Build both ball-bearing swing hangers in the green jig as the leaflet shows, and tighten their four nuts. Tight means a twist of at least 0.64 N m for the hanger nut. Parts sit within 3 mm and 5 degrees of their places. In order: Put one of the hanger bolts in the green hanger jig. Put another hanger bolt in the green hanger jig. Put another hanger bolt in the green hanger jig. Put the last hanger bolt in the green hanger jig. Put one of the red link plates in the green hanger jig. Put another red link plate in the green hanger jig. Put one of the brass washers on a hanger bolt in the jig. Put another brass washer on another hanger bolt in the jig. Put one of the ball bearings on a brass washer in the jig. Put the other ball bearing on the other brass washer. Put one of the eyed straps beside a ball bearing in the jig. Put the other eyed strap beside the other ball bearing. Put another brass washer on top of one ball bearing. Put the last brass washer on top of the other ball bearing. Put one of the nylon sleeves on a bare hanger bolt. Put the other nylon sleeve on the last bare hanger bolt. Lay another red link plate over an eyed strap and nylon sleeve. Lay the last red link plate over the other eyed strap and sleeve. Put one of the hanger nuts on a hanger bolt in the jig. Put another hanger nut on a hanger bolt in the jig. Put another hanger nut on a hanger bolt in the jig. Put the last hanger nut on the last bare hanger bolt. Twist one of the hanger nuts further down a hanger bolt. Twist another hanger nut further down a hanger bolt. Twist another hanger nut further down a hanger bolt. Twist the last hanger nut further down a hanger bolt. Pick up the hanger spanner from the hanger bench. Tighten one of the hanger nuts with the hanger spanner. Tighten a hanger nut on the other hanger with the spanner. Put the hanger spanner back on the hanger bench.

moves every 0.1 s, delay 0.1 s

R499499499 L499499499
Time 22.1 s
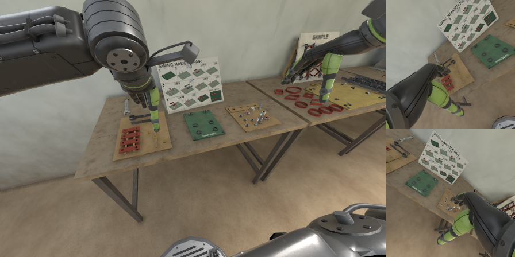C542 R578539337500600499471501596096t515488623i521606624m504606625r487607622l472604602e626532266 L474555327500600499528499404096t515512623i521394624m504394625r487393622l472396602e408517277 E483542

B502497500
B506490500
B512480500
B518470500
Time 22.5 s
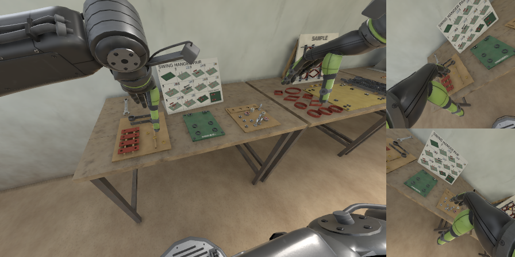C542 R578539337500600500471500596096t515488623i521606624m504606625r487607622l472604602e627533268 L474554327500600500528500404096t515512623i521394624m504394625r487393622l472396602e409517279 E483542

B524461500
B528453499
B531449499
B533446500
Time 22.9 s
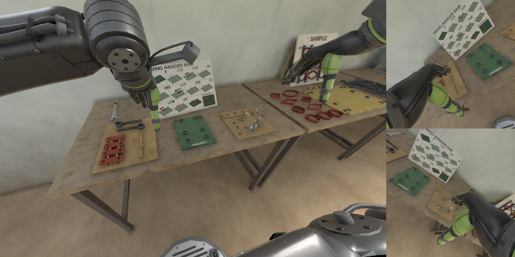C542 R578539337500600499471501596096t515488623i521606624m504606625r487607622l472604602e626533267 L474554327500600499528499404096t515512623i521394624m504394625r487393622l472396602e408517278 E483542

B533445500
B533445500
B531448500
B528453499
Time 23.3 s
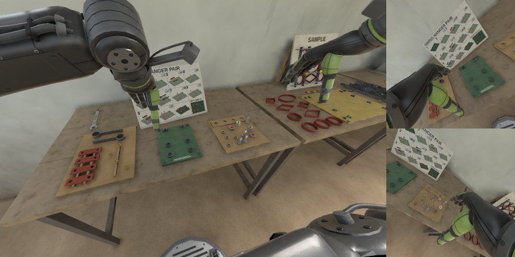C542 R578540337499600499471501596096t515488623i521606624m504606625r487607622l472604602e623532263 L474555327500600499528499404096t515512623i521394624m504394625r487393622l472396602e405517274 E483542

B525459499
B520467500
B514476500
B508487500
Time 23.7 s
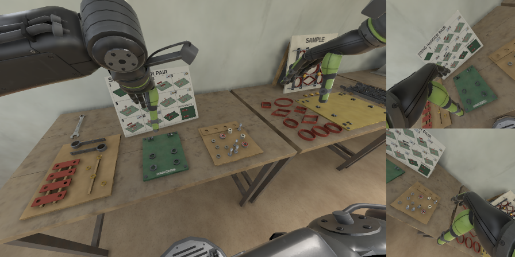C542 R577540336499600499471501596096t515488623i521606624m504606625r487607622l472604602e625532265 L473555326500600499528499404096t515512623i521394624m504394625r487393622l472396602e406517275 E483542

hold
hold
hold
hold
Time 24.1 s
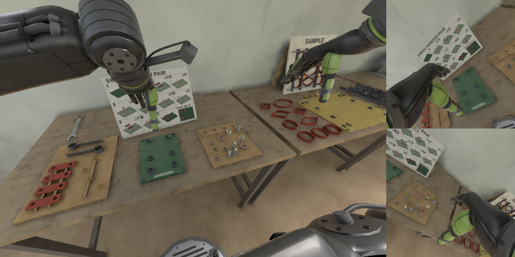C542 R578539337500600499471501596096t515488623i521606624m504606625r487607622l472604602e627532266 L474554327500600500528499404096t515512623i521394624m504394625r487393622l472396602e408517277 E483542

hold
hold
hold
hold
